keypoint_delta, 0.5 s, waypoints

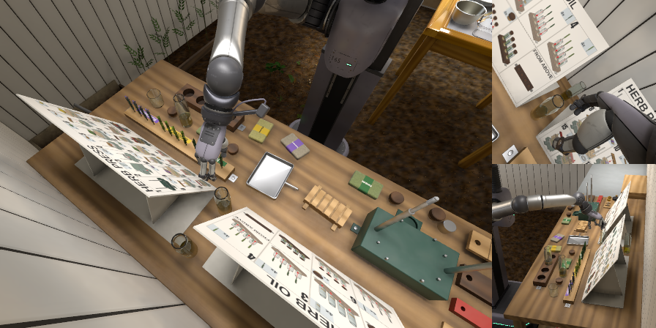R -66 489 269, 1 100 1, -41 1 -91, 52, tips 13 7 105, 20 71 106, 5 72 105, -9 34 55. Base. Camera 652, 0 87 49, 100 0 0

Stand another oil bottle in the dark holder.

R508515446502500503496499496t500500500i500500500m500500500r500500500 B500500500
